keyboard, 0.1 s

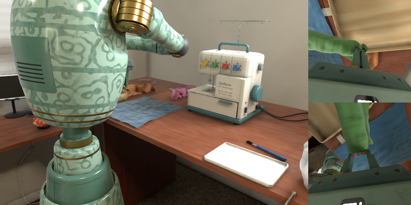R -158 298 1202, 1 100 1, 89 -1 45, 39. L -234 295 1367, -1 100 -1, -45 0 89, 3. Base. Camera 416, 0 31 95, 100 0 0

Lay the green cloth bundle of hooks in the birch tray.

R> x4 B 1 0 0.6
